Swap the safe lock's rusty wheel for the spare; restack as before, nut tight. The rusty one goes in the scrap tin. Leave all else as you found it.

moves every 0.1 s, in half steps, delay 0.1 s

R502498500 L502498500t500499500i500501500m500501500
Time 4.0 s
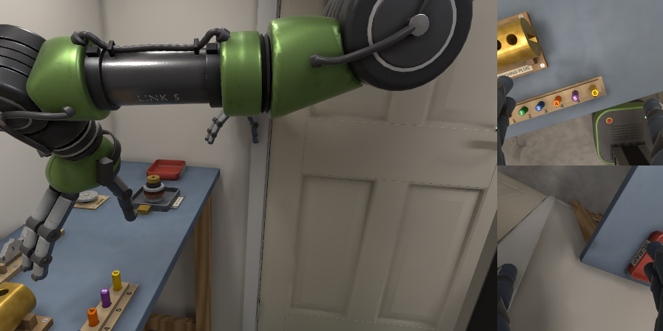C521 R491566473485599506411489456126t500425646i512574647m488574647e567496441 L445566344486599509550499587126t500575645i512426647m488426647e529496326

R508500499500502504500 L505498509498504500500t500491500i500509500m500509500
R516500496501506510500 L509500523498508502500t500488500i500512500m500512500
R539500489501514520500 L519500552494518503500t500489500i500511500m500511500
R564500482500522530500 L531502583493528505500t500489500i500511500m500511500
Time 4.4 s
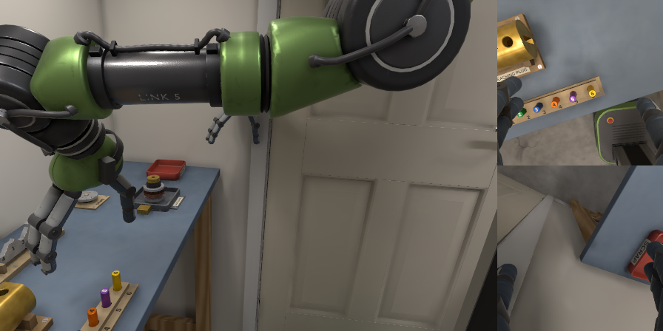C521 R492566473482598506410486458126t500425646i512574647m488574647e569497441 L445566346486599509552500585113t500566646i512436647m488436647e530496326

R592496474497530537500 L544504607491536505500t500489500i500511500m500511500
R609494468495532537500 L554504622489542507500t500489500i500511500m500511500
R617492465494532531500 L562504625489544507500t500489500i500511500m500511500
R618492463493530525500 L568504624489546509500t500489500i500511500m500511500
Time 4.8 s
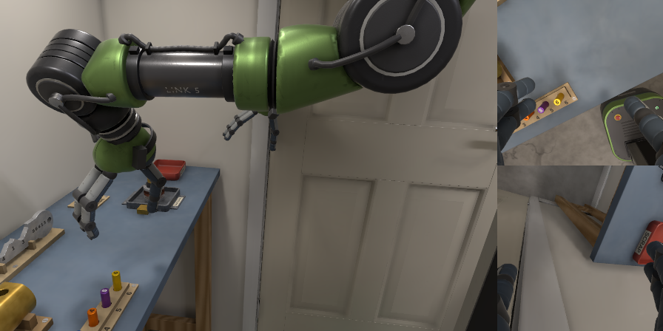C521 R507566468464593509409468473126t500425646i512574647m488574647e590504436 L452567364484599506568507573088t500553646i512448647m488448647e533497332

R616492461492528519500 L574504622489548509500t500500499i500501500m500501500
R616494459492528515500 L577504619489548509500t500488499i500510500m500510500
R616496459491526511500 L585502614489548509500t500496500i500504500m500504500
R618498457491526507500 L590502610491548509500t500495500
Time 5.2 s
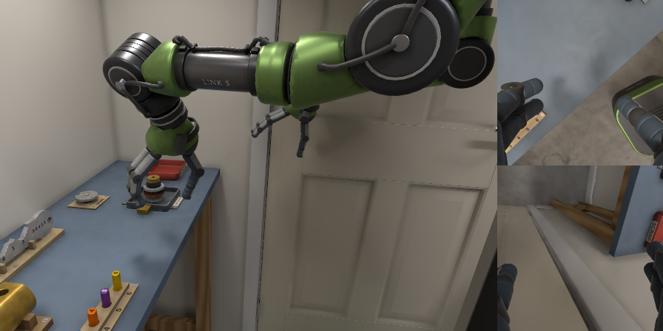C521 R526565462456589512410457490126t500425646i512574647m488574647e615505429 L464568384480598504585515551070t500543645i512457647m488457647e538499339

R616500457489524505500 L598500605491550511500t500487499i500510499m500510499
R616502457488524501500 L601500600491550511500t500501500i500501500m500501500
R613504456488524500500 L607500595492550513500t500502500i500499500m500499500
R613506456489522495500 L610498591494550513500
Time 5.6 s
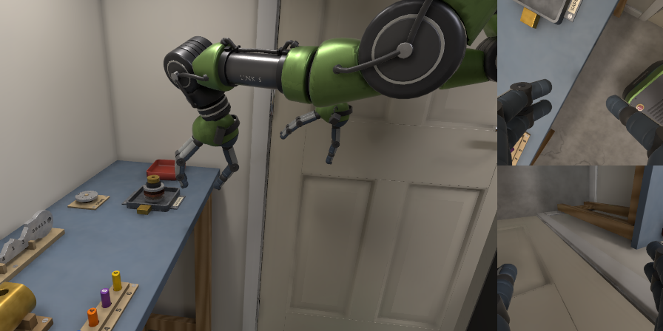C521 R545565455455588513411454506126t500425646i512574647m488574647e634502422 L480568402475597505594524524057t500537645i512463647m488463647e546500344

R613508454489522493500 L615496584494550513500
R611512454489522491500 L619496578494550513500
R609514454489520489500 L620494570494550513500
R605514457488518487500 L620494559494548513500
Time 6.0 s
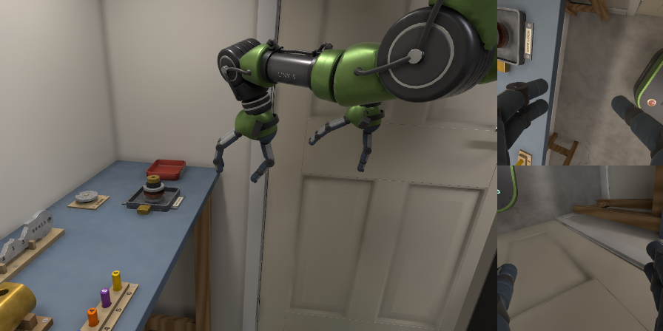C521 R564566448460591513411458520126t500425646i512574647m488574647e649495417 L498568417469595509595532495065t500541645i512460647m488460647e554502347

R588512463491516489500 L603494548495542511500
R567510469493512491500 L579496532497532508500
R540506481 L549498518499520504500
R521504489 L525498509
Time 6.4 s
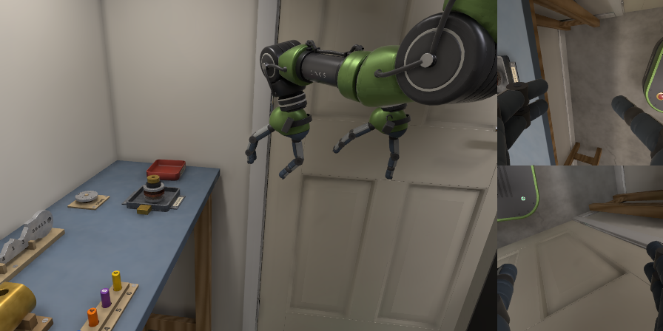C521 R578569442467594511411465530126t500425646i512574647m488574647e659489413 L515567425465593513589537472065t500541645i512460647m488460647e560503347

hold
R502500498
hold
hold
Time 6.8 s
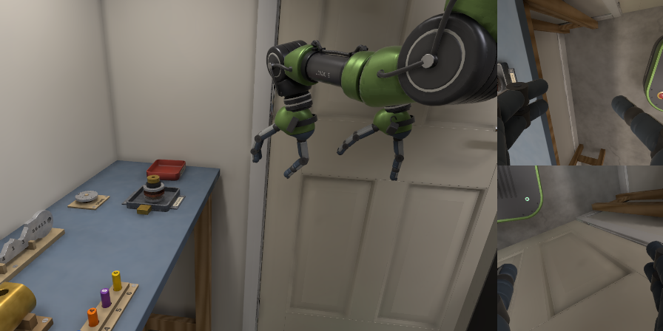C521 R579569441468594511411466531126t500425646i512574647m488574647e660488412 L517567426466593514588537470065t500541645i512460647m488460647e561503347

hold
hold
R502498498
L501498496
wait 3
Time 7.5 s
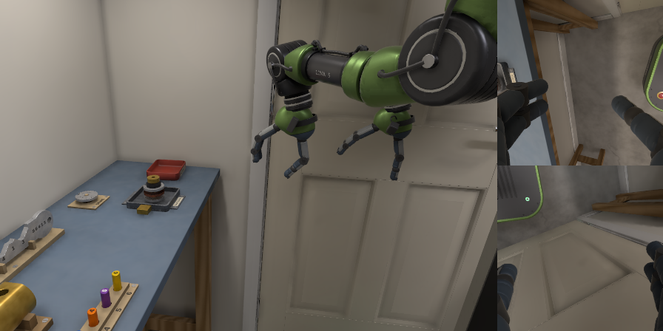C521 R580569441468594511411466530126t500425646i512574647m488574647e660488412 L517567425466593514588537470065t500541645i512460647m488460647e561503347

hold
B503499502
B511498506
B522496511
B534494516
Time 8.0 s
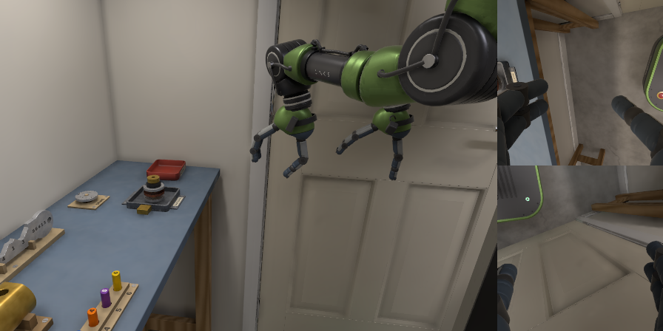C521 R578569442467594511411465530126t500425646i512574647m488574647e658488414 L515566425465593514588538471065t500541645i512460647m488460647e559503347

R490502503 B543492521
B550491525
B555490527
B558490528
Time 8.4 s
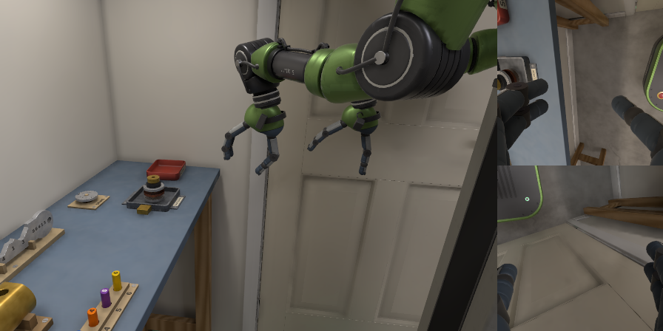C521 R554569450467594509409466523126t500425646i512574647m488574647e633488429 L492567429464593511590537477065t500541645i512460647m488460647e540503355

B558490529
B556491529
B553491527
B547492523
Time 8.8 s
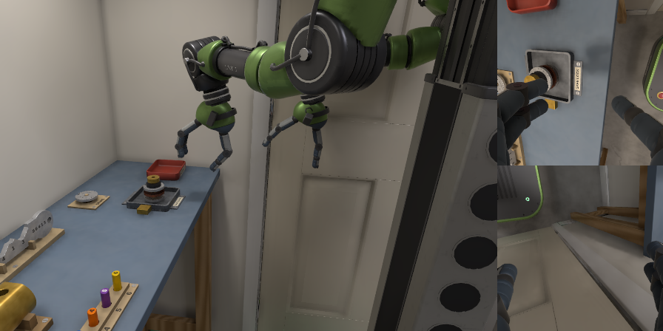C521 R528569456466594506407466516126t500425646i512574647m488574647e613488440 L468567431464593508592537484065t500541645i512460647m488460647e525503360

B539493520
B529494515
B519496510
B508499504
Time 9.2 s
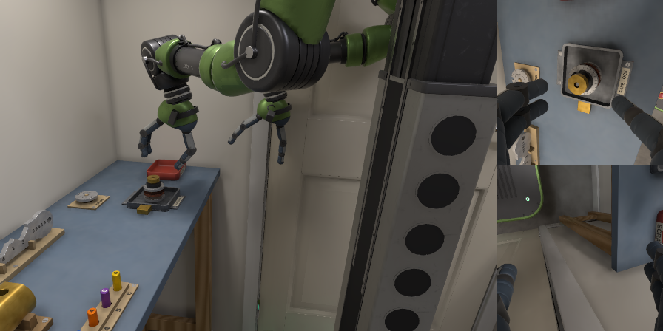C521 R507569460466594504407466511126t500425646i512574647m488574647e593487449 L449567430464593506592537490065t500541645i512460647m488460647e510503363

hold
hold
hold
hold
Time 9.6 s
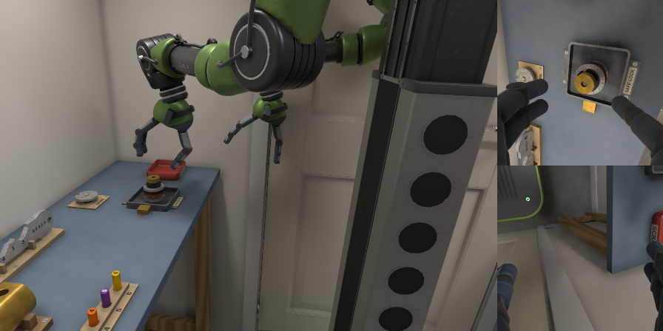C521 R506569459466594504407466510126t500425646i512574647m488574647e591487450 L448566430463593506592537491065t500541645i512460647m488460647e508503363

L494502501
hold
hold
hold
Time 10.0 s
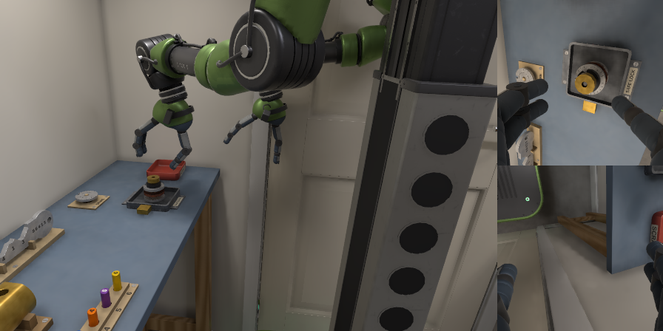C521 R505569460466594504407466510126t500425646i512574647m488574647e590488450 L447567430463593506592537491065t500541645i512460647m488460647e508503363

hold
L500502498498504496500t500492500i500508500m500508500
L498508498497508490500t500488500i500512500m500512500
L494514499496512483500t500488500i500512500m500512500
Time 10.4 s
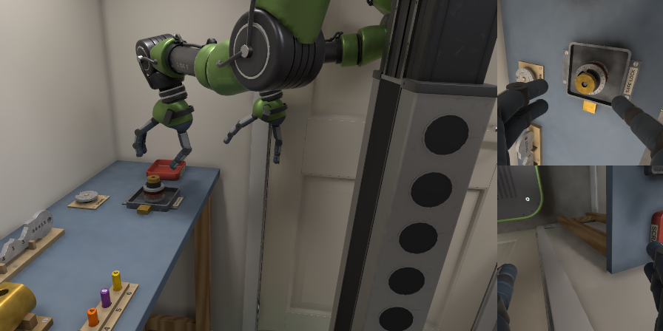C521 R505569460466594504407466510126t500425646i512574647m488574647e590488450 L447567430464593506593536489058t500538645i512463647m488463647e507503364

L492520499494516477500t500496499i500504499m500504499
L492522499492518475500t500482495i500514497m500514497
L492524499491520473500t500495499i500504499m500504499
L492524499491520473500t500482494i500515496m500515496
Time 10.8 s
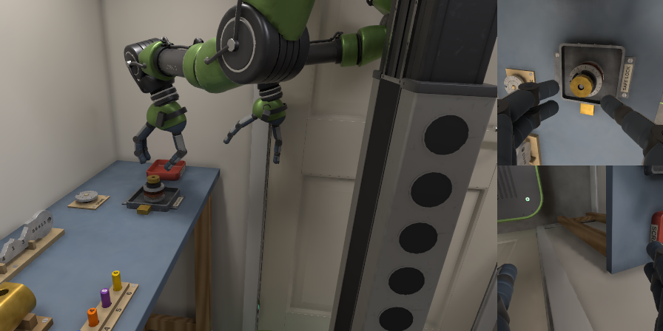C521 R505569460466594504407466510126t500425646i512574647m488574647e590488450 L446570430475597506595526481038t500527644i512472646m488472646e502501368

L492524499491520473500t500506502i500498501m500498501
L492524499493520473500
L492522497492518475500t500510504
L494526497494514481500
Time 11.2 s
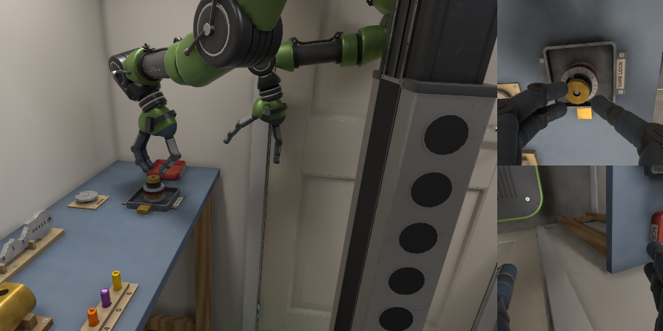C521 R505569460466594504407466510126t500425646i512574647m488574647e590488450 L445574430491600502595509469028t500522644i512478645m488478645e493496375

L498528498i500498501m500498501
L500522498498504496500
hold
hold
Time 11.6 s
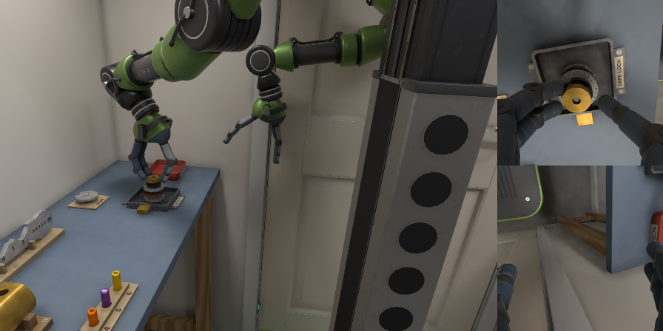C521 R505569460466594504407466510126t500425646i512574647m488574647e590488450 L445579430500600500593500463035t500527646i512475647m488475647e487491381

L502500498
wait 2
Lt500495500i500506500m500506500
hold
Lt500495500i500506500m500506500
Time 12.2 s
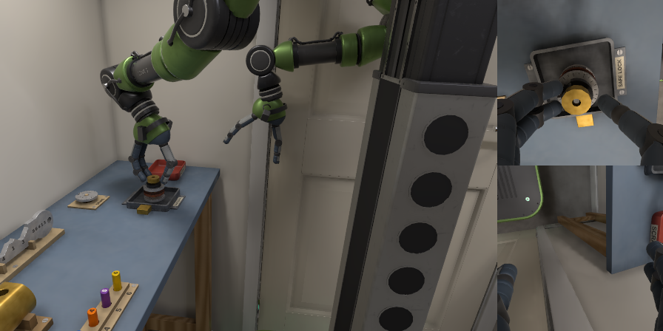C521 R505569460466594504407466510126t500425646i512574647m488574647e590488450 L444580430500600500593500463034t500526646i512475647m488475647e486491381

Lt500495500i500506500m500501500
Lt500495500i500501500
L502500498t500495500
Lt500493498i500508498m500507498
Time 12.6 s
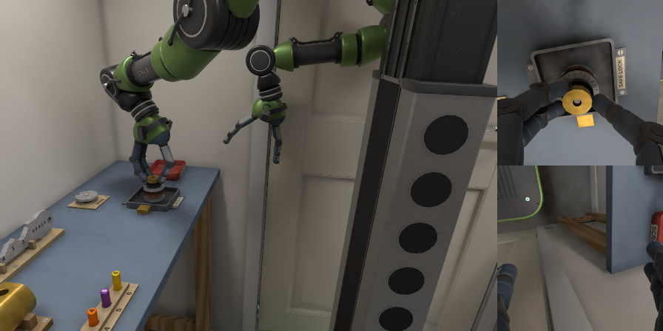C521 R505569460466594504407466510126t500425646i512574647m488574647e590488450 L444580430500600500593500463023t500519646i512479647m488478647e486491381

Lt500479490i500521492m500520493
Lt500467480i500531486m500530487
Lt500472484i500526488m500525489
L500498498500496500500t500474486i500525489m500524490
L500498500500492498500
L500496500500482498500
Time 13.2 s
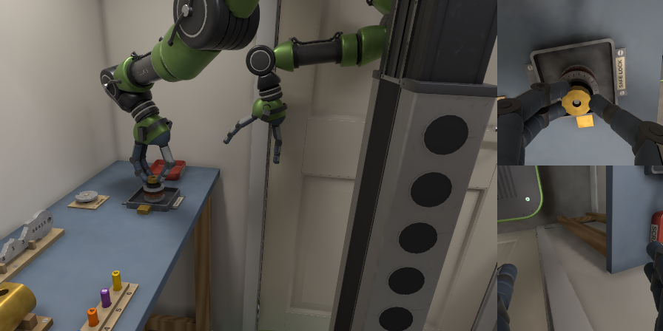C521 R505569460466594504407466510126t500425646i512574647m488574647e590488450 L444580430499600500593500464019t500517644i512481647m488480646e486491381

L500496500500474500500
L502498500500462500500t500470483i500527488m500526488
L500498500500448500500t500467480i500530486m500530486
L500498500500434500500t500464476i500532483m500532484
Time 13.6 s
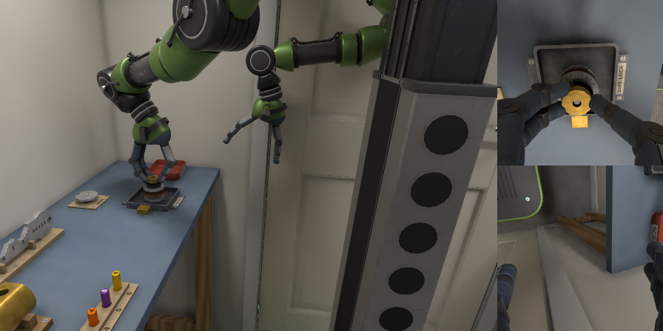C521 R505569460466594504407466510126t500425646i512574647m488574647e590488450 L444580430500600500598500479019t500517644i512482646m488480646e486491380

L500496500500424500500
L500496500502408500500t500464477
L500496500502388500500
L500496500502370500500
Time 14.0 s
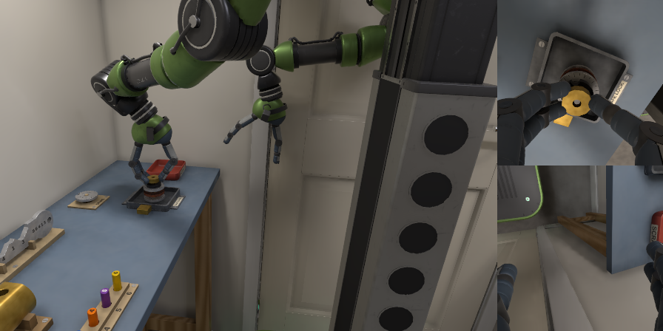C521 R505569460466594504407466510126t500425646i512574647m488574647e590488450 L444580430499600500597501524019t500517644i512482646m488481646e489495375

L498496498502360500500
L498496498502356500500
L498496498502356500500
L500496496502358500500
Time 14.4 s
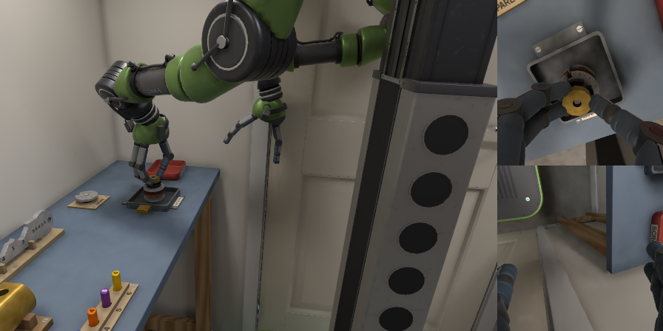C521 R505569460466594504407466510126t500425646i512574647m488574647e590488450 L444580431499600499551501586019t500517644i512482646m488481646e499501365

L500498496502360500500
L500496496504370500500
L502496496504386502500
L502496496504416502500
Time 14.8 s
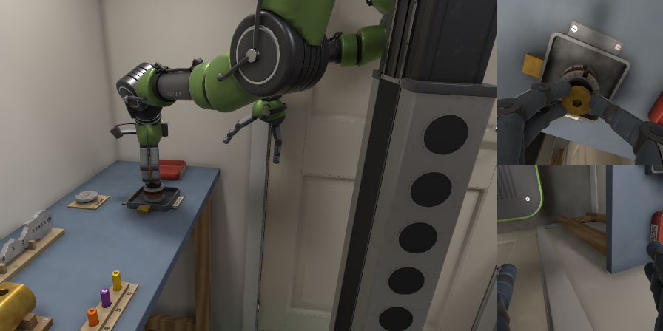C521 R505569460466594504407466510126t500425646i512574647m488574647e590488450 L443580431501600499475501597019t500517644i512482646m488481646e509504358

L502496498502450502500
hold
hold
hold
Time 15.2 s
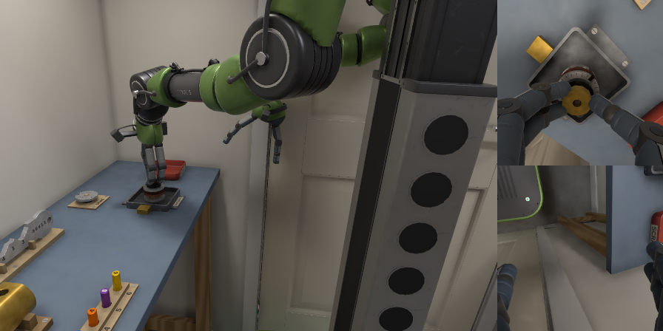C521 R505569460466594504407466510126t500425646i512574647m488574647e590488450 L443580431501600500448500585019t500517644i512482646m488481646e512505357

hold
L504496498500506502500t500470483i500527488m500526489
L504498498500518502500t500488495i500511497m500510497
L506498497498550502500t500501500i500499500m500499500
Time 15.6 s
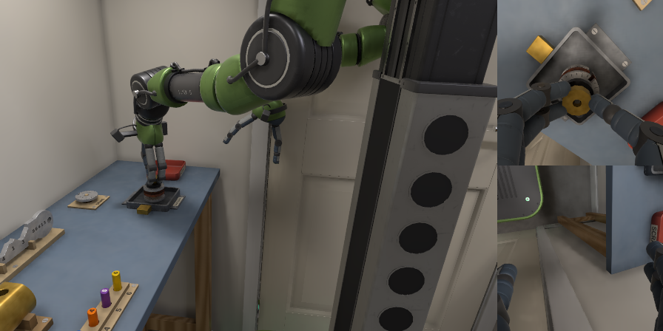C521 R505569460466594504407466510126t500425646i512574647m488574647e590488450 L443580431500600500449500586019t500517644i512482646m488481646e512505357

L506498499498582500500t500502500i500498500m500498500
L506498499500610500500t500502500i500497500m500497500
L504498498502628500500t500502500i500496500m500495500
L504498500502640500500m500497500
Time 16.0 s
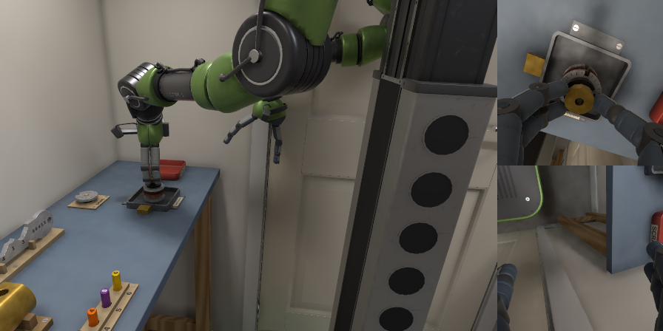C521 R505569460466594504407466510126t500425646i512574647m488574647e590488450 L444580430500600499493501600026t500522645i512479647m488479646e509504358

L502498500502644500500t500501499
L502498500502644498500
L502498500500644498500t500501500i500499500
L502498500500644498500t500502501i500499500m500499500
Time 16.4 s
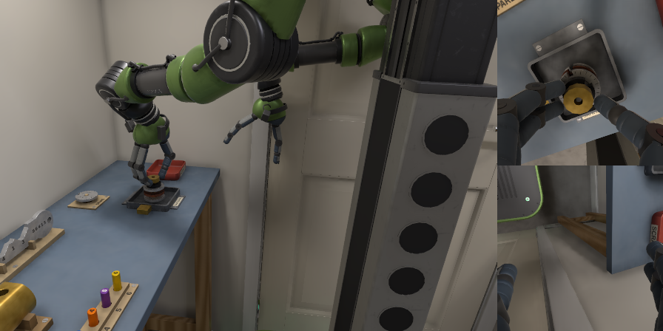C521 R505569460466594504407466510126t500425646i512574647m488574647e590488450 L444580430499600500568501573030t500523644i512477647m488476646e499501365

L502496498500644498500t500502501
L502496498500644498500t500502501
L502496496498644498500
L504498496498644498500
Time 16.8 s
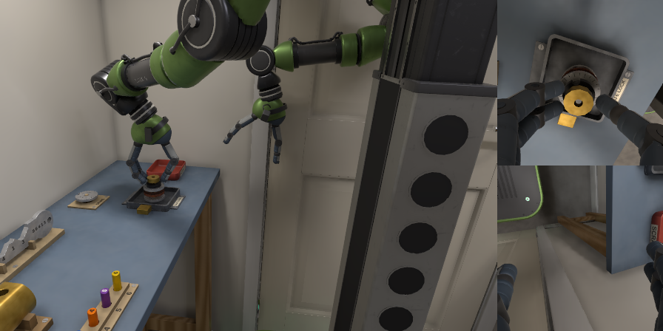C521 R505569460466594504407466510126t500425646i512574647m488574647e590488450 L444580430499600501600501499032t500525645i512476647m488476646e489494375

L504498496498644500500
L502498496498644500500
L502496496498644500500
L502496498498644500500
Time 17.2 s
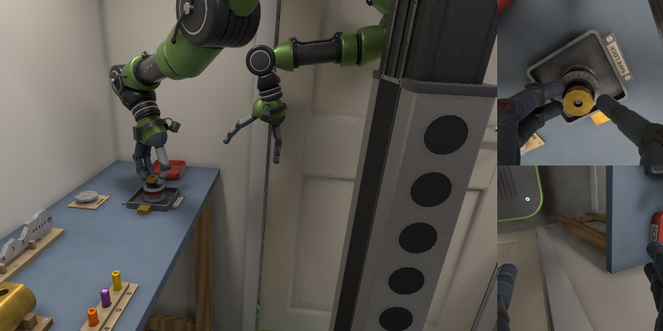C521 R505569460466594504407466510126t500425646i512574647m488574647e590488450 L444580430500600501559501419033t500525645i512476647m488476646e488490385

L502498498498644500500
L500498496498644500500
L500498496498644500500
L500498496498644502500
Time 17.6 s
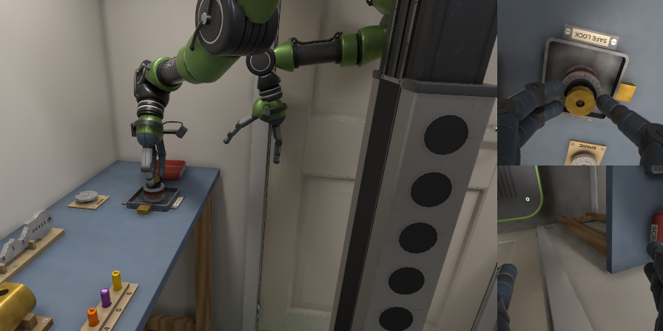C521 R505569460466594504407466510126t500425646i512574647m488574647e590488450 L444580430501600501490501401033t500525645i512476647m488476646e493493384

L500498496500644502500
L500498496500644502500
L500498496500644502500
L500498498500644502500
